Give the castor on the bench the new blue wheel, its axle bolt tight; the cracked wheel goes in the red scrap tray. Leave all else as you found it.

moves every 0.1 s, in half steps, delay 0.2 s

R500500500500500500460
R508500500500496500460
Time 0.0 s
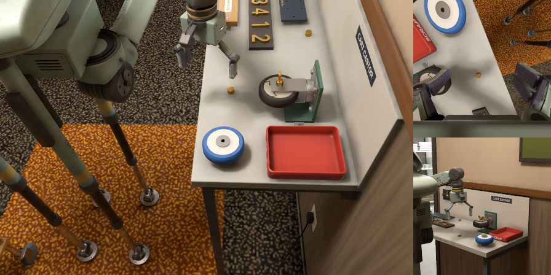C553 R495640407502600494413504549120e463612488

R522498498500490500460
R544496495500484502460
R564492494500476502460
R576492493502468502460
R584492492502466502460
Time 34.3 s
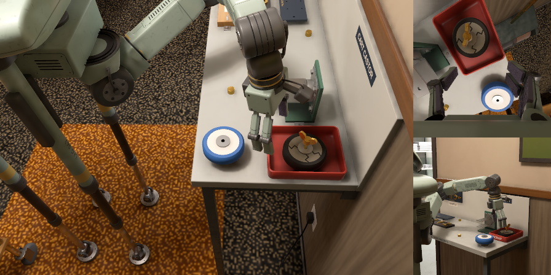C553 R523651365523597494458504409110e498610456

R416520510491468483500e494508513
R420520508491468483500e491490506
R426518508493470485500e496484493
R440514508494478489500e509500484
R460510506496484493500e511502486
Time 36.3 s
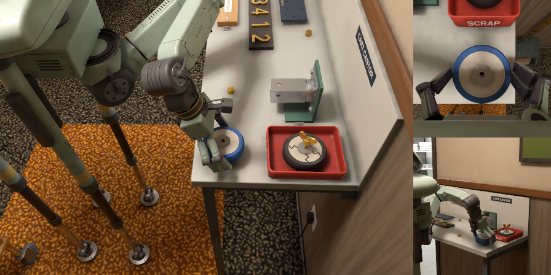C553 R502667368542591497492500400114e498612458

hold
hold
hold
hold
hold
hold
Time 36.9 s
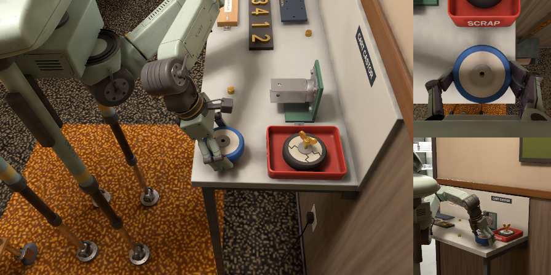C553 R502667368542591497492500400100e498612458

hold
hold
hold
R500496500
R500488500
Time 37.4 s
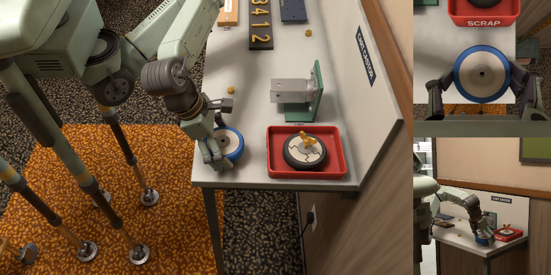C553 R502667368542591497492500400099e498612458

R503476504
R504466511
R512468528
R521478545
R531488565e466540568
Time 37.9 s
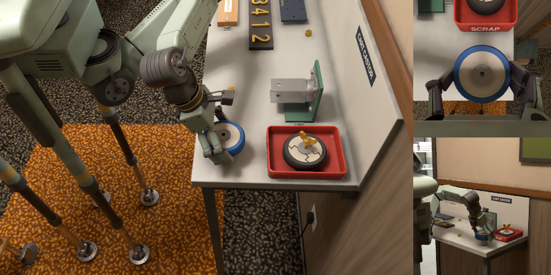C553 R503660371542591497492500400099e495612461

R538494578e458554578
R539498582e444548580
R539498584e422522579
R536498579e423516566
R532498571
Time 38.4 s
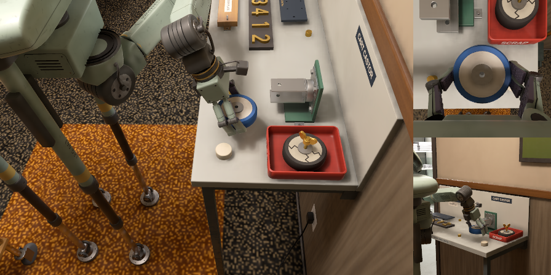C553 R513659392542591496491500400099e481623482

R525500552
R517500533
R507498517
hold
hold
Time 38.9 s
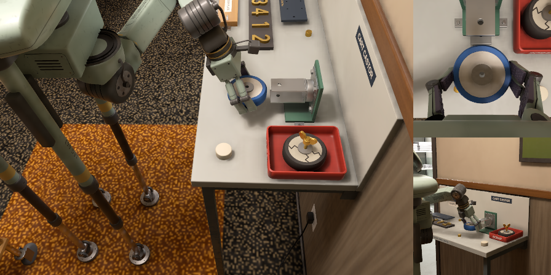C553 R519659404542591497492500400099e470629490

hold
hold
R512498498499500494500
R526498497500500490500
R536498497500500490500
R540498496498500492500
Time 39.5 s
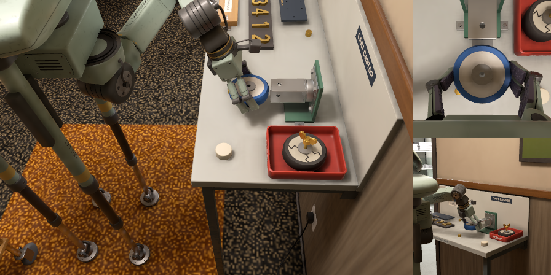C553 R521659404545589497492500400099e471629490

R532498498
R522498498500500498500
R512498498
hold
R502500500
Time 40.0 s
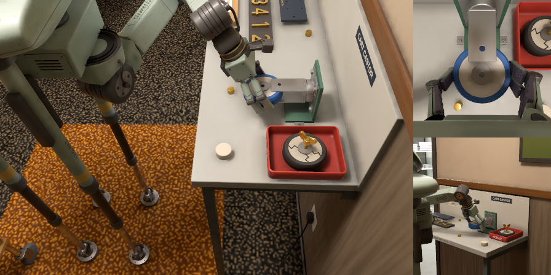C553 R529659403548588496492500400099e473629489

R502502502
R504502501
R504500499
R504500499
hold
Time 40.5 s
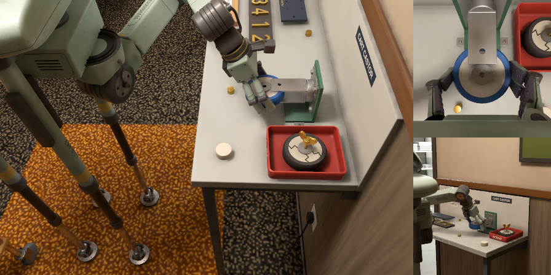C553 R530659403548587496492500400099e473629489

hold
hold
R508498498501500506500
R518496499500500510500
R528498499500500508500
R534498497501500506500
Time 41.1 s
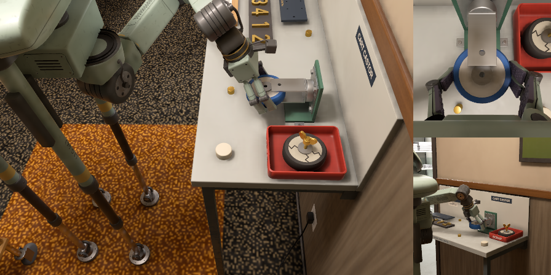C553 R531659403546589497492500400099e475629487

R530498496
R518498497
R506498501
R502500502500500500513
R500500500
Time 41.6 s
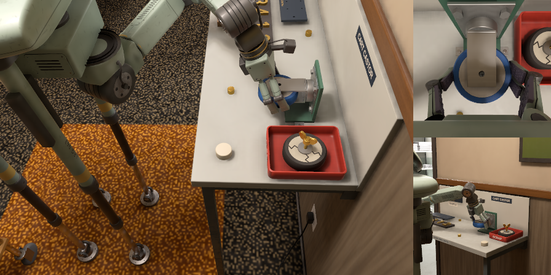C553 R538659403542591497492500400099e479628485

hold
hold
hold
hold
R488474500
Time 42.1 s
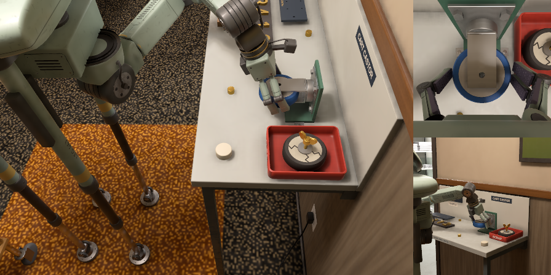C553 R538659403542591497492500400112e479628485

R476448501500500500460
R475436495500504502460
R482442483503510506460
R499464462504520511460
R516484446507526517460
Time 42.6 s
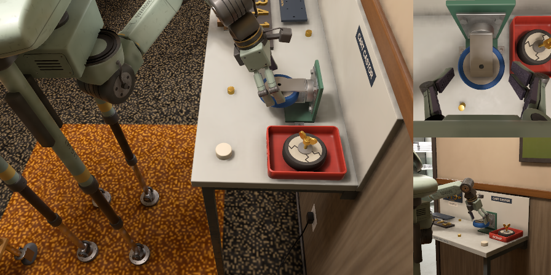C553 R534648402541591496489501401102e478621483

R525496438510530518460e563488439
R526498434510532518460
R528498433508532519460
R528498433508534519500
R528500433507534517500
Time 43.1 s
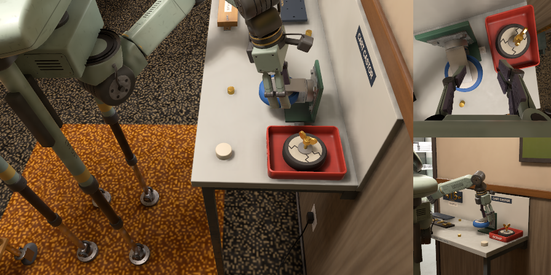C553 R539644386524597495463504407057e494617466

R528500433507532517500
R527498438507530517500
R523498440507528515500
R518498456506522511500
R513498471505516507500
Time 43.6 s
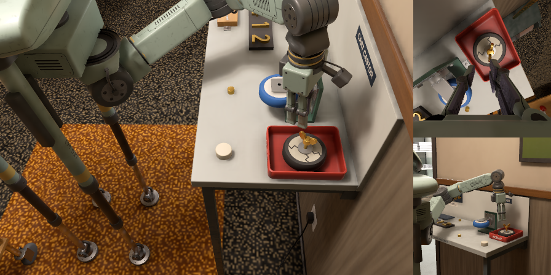C553 R546644368505600497436501423030e507616443

R507500484
hold
R500500502
hold
hold
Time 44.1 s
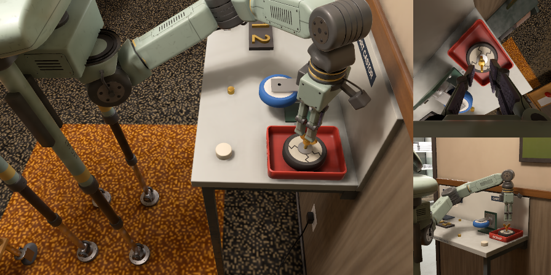C553 R549644363500600500429500430030e509615437

hold
R500508500500496500500
R500516500500492500500e495496507
R500524502500488500500e492490512
R500530502500486500500e494496513
R498542500
